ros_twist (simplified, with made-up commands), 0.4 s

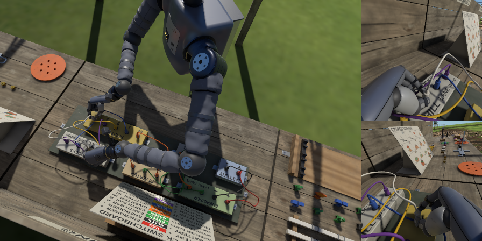R 531 58 80, 47 48 -74, 76 -65 6, 1, tips 16 36 123, 20 59 126, 6 45 62, -10 43 56, -22 42 50. L 583 216 86, 28 -63 -72, -94 -34 -7, 2, tips 16 -35 124, 16 -58 126, 6 -45 63, -10 -43 56, -22 -42 51. Base. Camera 378 626 1081, -23 -37 -90, -93 36 9

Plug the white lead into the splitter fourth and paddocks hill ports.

right_twist: {linear: {x: 0.001, y: 0.001, z: -0.001}, angular: {x: 0.00, y: 0.00, z: 0.00}}
right_gripper: {position: 0.000}
right_thumb: {thumb_x: 0.000, thumb_y: 0.000, thumb_z: 0.000}
right_index: {index_x: 0.000, index_y: 0.000, index_z: 0.000}
right_middle: {middle_x: 0.000, middle_y: 0.000, middle_z: 0.000}
right_ring: {ring_x: 0.000, ring_y: 0.000, ring_z: 0.000}
right_little: {little_x: 0.000, little_y: 0.000, little_z: 0.000}
left_twist: {linear: {x: -0.001, y: 0.000, z: -0.003}, angular: {x: -0.01, y: 0.01, z: 0.00}}
left_gripper: {position: 0.000}
left_thumb: {thumb_x: 0.000, thumb_y: 0.000, thumb_z: 0.000}
left_index: {index_x: 0.000, index_y: 0.000, index_z: 0.000}
left_middle: {middle_x: 0.000, middle_y: 0.000, middle_z: 0.000}
left_ring: {ring_x: 0.000, ring_y: 0.000, ring_z: 0.000}
left_little: {little_x: 0.000, little_y: 0.000, little_z: 0.000}
cmd_vel: {linear: {x: 0.000, y: 0.000}, angular: {z: 0.000}}
